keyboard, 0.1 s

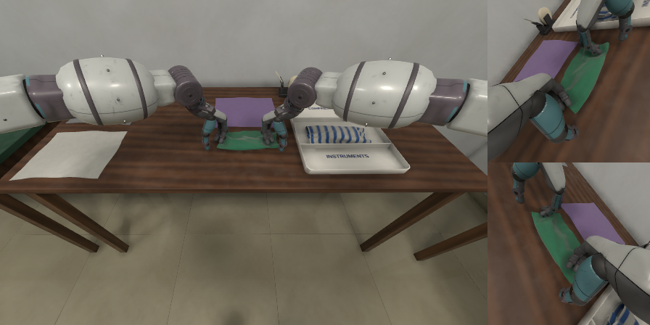R 120 493 533, 12 97 -20, -53 24 81, 51, tips 21 23 153, 30 93 155, 6 94 154. L -116 492 540, -13 97 -20, -53 -24 -81, 51, tips 21 -23 153, 30 -94 154, 6 -93 155. Base. Head 0 49. Camera 1322, 0 75 66, 100 0 0

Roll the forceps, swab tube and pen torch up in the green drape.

R> r5 z2 L> r4
